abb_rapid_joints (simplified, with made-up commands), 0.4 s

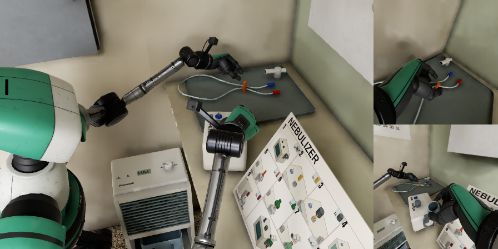R joints 92 29 -57 97 85 -57 38, 540 90 233, -14 61 -78, 81 53 27, 19, tips 15 24 125, 16 69 125, 6 45 64, -10 43 57, -22 42 51. L joints 49 49 -1 73 38 -55 68, 696 552 85, 68 -35 -65, -46 -89 0, 15, tips 15 -25 124, 15 -68 125, 6 -43 74, -10 -40 66, -22 -39 60. Torso joints 174. Base. Camera 363 -643 867, 8 77 -64, 99 -15 -7
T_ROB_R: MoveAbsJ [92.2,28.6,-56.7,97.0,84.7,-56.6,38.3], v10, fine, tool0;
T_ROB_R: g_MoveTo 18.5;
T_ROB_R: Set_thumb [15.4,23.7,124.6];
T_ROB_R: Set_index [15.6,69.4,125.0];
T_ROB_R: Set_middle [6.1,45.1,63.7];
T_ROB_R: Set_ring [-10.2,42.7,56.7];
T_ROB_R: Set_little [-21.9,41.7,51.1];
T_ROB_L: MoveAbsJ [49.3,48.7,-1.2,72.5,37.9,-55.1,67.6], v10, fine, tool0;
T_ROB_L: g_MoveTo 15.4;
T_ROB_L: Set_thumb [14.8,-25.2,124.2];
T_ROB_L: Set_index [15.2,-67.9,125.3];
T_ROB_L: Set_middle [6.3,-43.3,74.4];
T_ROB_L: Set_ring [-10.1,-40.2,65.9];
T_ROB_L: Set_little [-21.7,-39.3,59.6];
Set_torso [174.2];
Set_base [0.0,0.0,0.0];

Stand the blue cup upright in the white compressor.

T_ROB_R: MoveAbsJ [90.8,28.3,-56.9,96.1,82.1,-56.7,56.4], v40, fine, tool0;
T_ROB_R: g_MoveTo 3.1;
T_ROB_R: Set_thumb [16.1,31.0,123.4];
T_ROB_R: Set_index [16.3,62.7,123.6];
T_ROB_R: Set_middle [6.1,44.9,63.4];
T_ROB_R: Set_ring [-10.7,42.3,56.2];
T_ROB_R: Set_little [-21.5,41.7,51.1];
T_ROB_L: MoveAbsJ [49.2,48.7,-1.2,72.7,37.8,-55.2,67.8], v10, fine, tool0;
T_ROB_L: g_MoveTo 15.6;
T_ROB_L: Set_thumb [14.7,-25.0,124.2];
T_ROB_L: Set_index [15.0,-68.2,125.4];
T_ROB_L: Set_middle [6.2,-43.4,74.8];
T_ROB_L: Set_ring [-9.8,-40.2,65.3];
T_ROB_L: Set_little [-21.4,-39.3,59.7];
